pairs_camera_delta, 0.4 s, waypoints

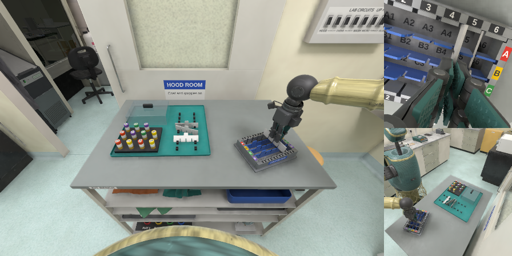R 374 36 650, 0 74 67, 94 -23 25, 2. Head 11 42. Camera 553, 0 -75 -66

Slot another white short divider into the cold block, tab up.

position x=+0 y=+25 z=+22 rotation rx=+0.1 ry=+0.0 rz=-0.1 grip=-2 | head pan=+0.1 tilt=+0.0
